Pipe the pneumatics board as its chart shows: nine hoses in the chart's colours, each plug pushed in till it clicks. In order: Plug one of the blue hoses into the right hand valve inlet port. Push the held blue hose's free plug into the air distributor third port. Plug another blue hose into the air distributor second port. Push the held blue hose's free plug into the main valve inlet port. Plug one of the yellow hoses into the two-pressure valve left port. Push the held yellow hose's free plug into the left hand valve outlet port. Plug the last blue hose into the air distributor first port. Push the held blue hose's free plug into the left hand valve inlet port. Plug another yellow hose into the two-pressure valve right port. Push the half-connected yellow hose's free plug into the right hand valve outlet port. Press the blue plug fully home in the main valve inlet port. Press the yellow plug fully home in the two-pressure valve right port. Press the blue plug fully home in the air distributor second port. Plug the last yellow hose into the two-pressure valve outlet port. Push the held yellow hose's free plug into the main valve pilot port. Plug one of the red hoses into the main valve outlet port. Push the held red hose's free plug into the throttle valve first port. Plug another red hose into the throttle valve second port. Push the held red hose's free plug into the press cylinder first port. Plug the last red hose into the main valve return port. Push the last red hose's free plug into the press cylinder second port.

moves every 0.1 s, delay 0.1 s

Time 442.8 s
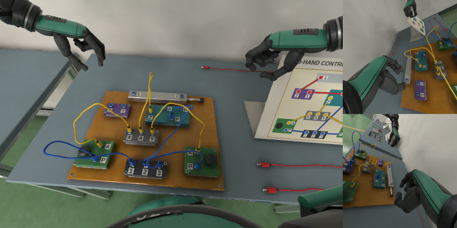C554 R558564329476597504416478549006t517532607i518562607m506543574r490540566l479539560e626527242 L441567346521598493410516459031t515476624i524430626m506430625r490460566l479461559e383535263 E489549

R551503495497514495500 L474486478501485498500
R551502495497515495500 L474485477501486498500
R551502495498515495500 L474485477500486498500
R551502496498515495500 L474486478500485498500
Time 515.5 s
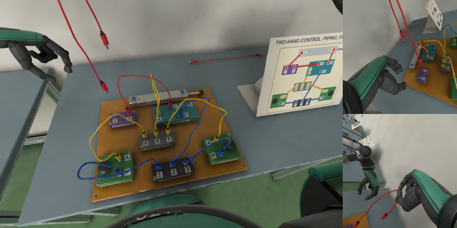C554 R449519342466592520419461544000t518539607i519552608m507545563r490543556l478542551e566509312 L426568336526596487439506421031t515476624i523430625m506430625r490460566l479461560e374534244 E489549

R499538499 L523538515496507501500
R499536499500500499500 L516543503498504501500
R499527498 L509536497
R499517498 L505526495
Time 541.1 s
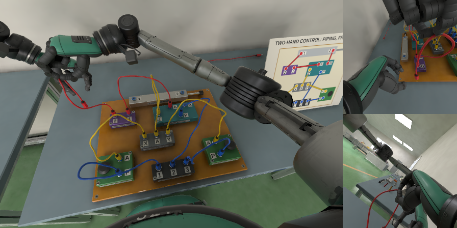C554 R427565323439572467437430466000t518539607i519552608m507545563r490543556l478542551e543559310 L422593346517595472416499446029t515475625i524431625m506431625r490460566l479461560e386543265 E489549

hold
hold
hold
L502502492500500502500
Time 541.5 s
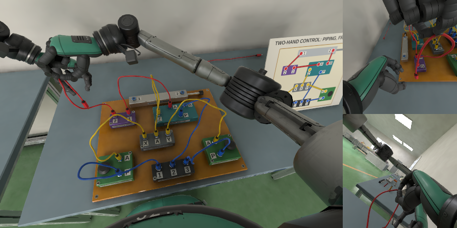C554 R427565323439572467437430466000t518539607i519552608m507545563r490543556l478542551e543559310 L422593346517595472416499446029t515475625i524431625m506431625r490460566l479461560e386543265 E489549

L505505484500500504500
L508507479500500504500
L510508479500500503500
L509507483
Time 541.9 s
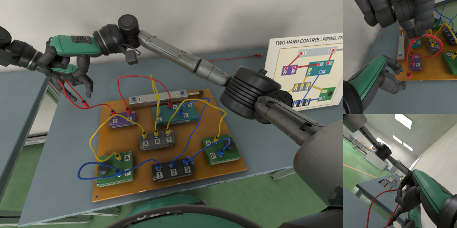C554 R427565323439572467437430466000t518539607i519552608m507545563r490543556l478542551e543559310 L424595339512595473416495446029t515475625i524431625m506431625r490460566l479461560e383543260 E489549

L507505489
L504502495
L501501498
hold
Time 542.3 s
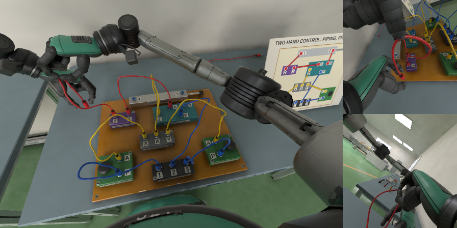C554 R427565323439572467437430466000t518539607i519552608m507545563r490543556l478542551e543559310 L427597335512595473416495446029t515475625i524431625m506431625r490460566l479461560e380544256 E489549

hold
L503499500t500497500i500503500m500503500
L505499500t500494500i500505500m500505500e500496502
Li500505500m500505500
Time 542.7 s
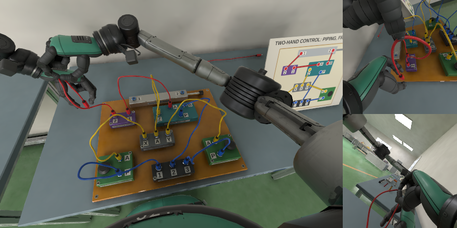C554 R427565323439572467437430466000t518539607i519552608m507545563r490543556l478542551e543559310 L427597335512595472416495446026t515474625i524433625m506432625r490460566l479461560e380544256 E489549

L500499500500500501500t500495500i500505500m500505500
L500499499t500496500i500505500m500505500
Lt500495500i500505500m500505500
Lt500495500i500506500m500505500
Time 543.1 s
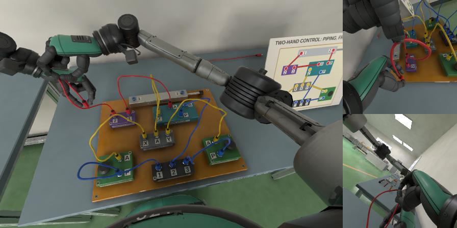C554 R427564323439572467437430466000t518539607i519552608m507545563r490543556l478542551e543559310 L428597334511595472416494446014t515468625i524439626m506439625r490460566l479461560e380542256 E489549

Lt500495500i500506500m500505500
Lt500500499i500506500m500501500
Lt500500499i500506499m500500499
R502500501500501500500 L501500501t500493498i499502499m500504498
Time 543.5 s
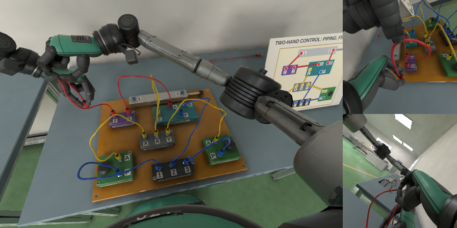C554 R427565323439572467437430466000t518539607i519552608m507545563r490543556l478542551e543559310 L428597334511595472416494446007t515466625i524446626m506441626r490460566l479461560e380542256 E489549

R509501509500503500500 L508500506501500499500t501486496i499503498m500507497r500500497l500500497
R519501518500506499500 L518500511t501485495l501500497
R531502526500508499500e530499503 L529500518501500498500t501487496i499505498m500507497r500500497
R540502532501508499500 L538500525502499497500r500500497l501499497
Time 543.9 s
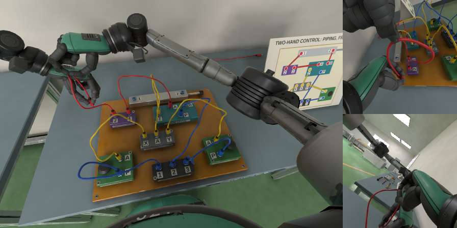C554 R433565329437572471434431470000t518539607i519552608m507545563r490543556l478542551e547560311 L433597338512596473416496446004t516463624i524446625m506441626r490460564l479461557e382543259 E489549

R544502534501508499500 L541501527503499497500t500489497m499508497r500500497
R544502534500508499500 L541501526503499498500t500488496r500500497
R542502533500508499500e528498497 L540501525502499498500t501486495i498506498m499509496r500500497l500500498e524502526
R540504531501508499500e525497497 L538502524502499497500t501484494m500510495l500500498e525502524
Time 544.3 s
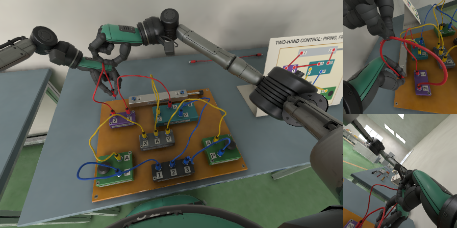C554 R452566344435573480430432478000t518539607i519552608m507545563r490543556l478542551e561559310 L451598349516596476416501445004t516463624i524446625m506442626r490460560l479460555e390546270 E489549

R531510525501506500500e518501496 L530508519503499498500t501483494i498507497r500499497l500500498e521505517
R521517517500505500500 L520515513l500499498
R509518508500503499500 L509517506501500499500
R502515503 L502514501501500499500t500486495i499505498m499509496r499499499
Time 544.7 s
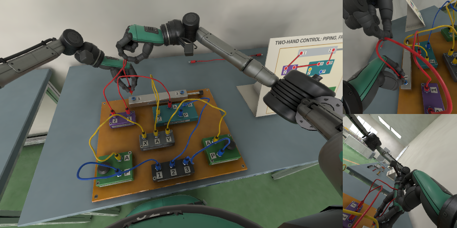C554 R464572354434574486428432484000t518539607i519552608m507545563r490543556l478542551e569560308 L462602357519596478417504445003t516463624i523447625m507442626r491459557l479459552e400548278 E489549

R499508500 L499508500t500488496i499504498m499508496l500499499
Lt500489497m499508497r499499499
Lr500498499
Li499504499
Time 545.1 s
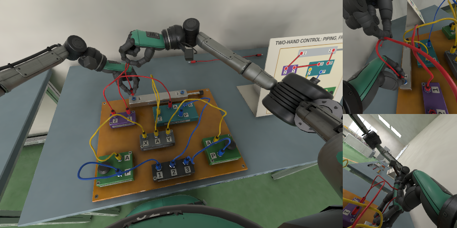C554 R464575354434574486428433484000t518539607i519552608m507545563r490543556l478542551e570562308 L463605357520596479417505445004t516463624i523446625m506442626r490458556l478458551e401550279 E489549

hold
R500501499 L500500499503500500500
R500503499 L500501498505500500500
R500504500 L500502497506500501500
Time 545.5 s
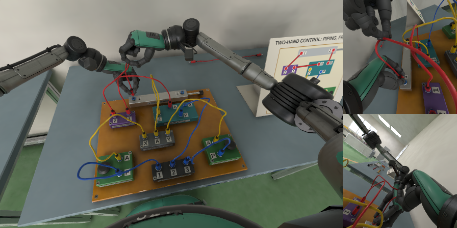C554 R464575354434574487428433484000t518539607i519552608m507545563r490543556l478542551e570562308 L463606357520596482417506445004t516463625i523446625m506442626r490457556l478458551e401550278 E489549

R500505500 L500502498506500501500
R500507500 L500502498
R500508500 L500502499
R500509500 L500504500
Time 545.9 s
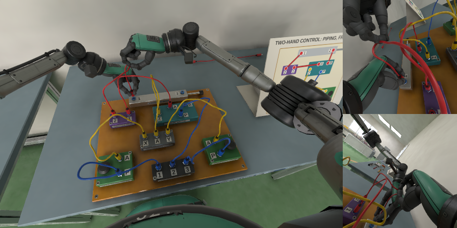C554 R464578354434574486428433484000t518539607i519552608m507545563r490543556l478542551e569563307 L463607356519597487417509445004t516463625i523446625m506442626r490457556l478458551e398551275 E489549

R500509500 L500505500t499489496m500508496
L501503500
R499502499 L501501500
hold
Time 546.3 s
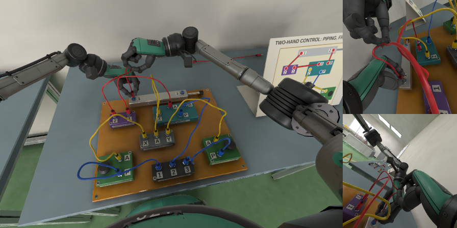C554 R464580354434574487428433484000t518539607i519552608m507545563r490543556l478542551e569564307 L463608356519597487417509445004t516463624i523446625m506442626r490457556l478458551e398552275 E489549

R500500500
L500501500
L500503500
L500506499t498487495m500509496
